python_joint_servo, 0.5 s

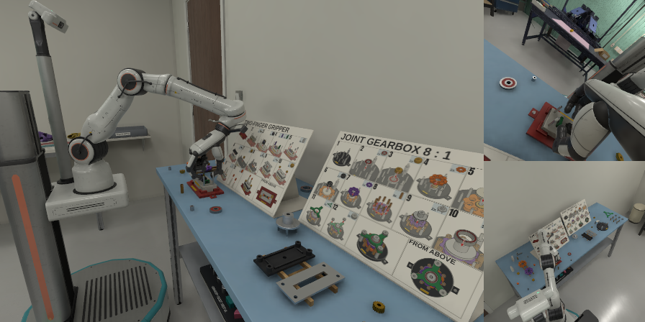R joints 30 34 78 -64 128 106, 465 -333 51, -3 0 -100, -100 0 3, 18, tips 25 38 155, 24 94 157, 9 62 106, -14 57 94, -30 56 84. Torso joints 417. Base. Camera 160 -1260 387, 43 86 -26, 89 -45 -1
arm.servo_j([0.522, 0.601, 1.355, -1.112, 2.228, 1.858])
arm.gripper.move(0.018)
arm.move_thumb(0.025, 0.038, 0.155)
arm.move_index(0.024, 0.094, 0.157)
arm.move_middle(0.009, 0.062, 0.106)
arm.move_ring(-0.014, 0.057, 0.094)
arm.move_little(-0.030, 0.056, 0.084)
torso.move(0.417)
base.move(0.000, 0.000, 0.000)

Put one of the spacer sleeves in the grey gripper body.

arm.servo_j([0.519, 0.505, 1.353, -1.221, 2.287, 1.645])
arm.gripper.move(0.015)
arm.move_thumb(0.025, 0.041, 0.155)
arm.move_index(0.024, 0.092, 0.156)
arm.move_little(-0.029, 0.056, 0.084)
